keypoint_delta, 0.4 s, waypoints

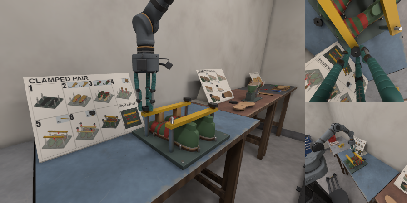R -25 164 544, 0 100 0, 77 0 -64, 35. Base. Camera 311, 0 26 97, 100 0 0

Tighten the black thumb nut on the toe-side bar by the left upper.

R500500499538500513464500488 B500501500
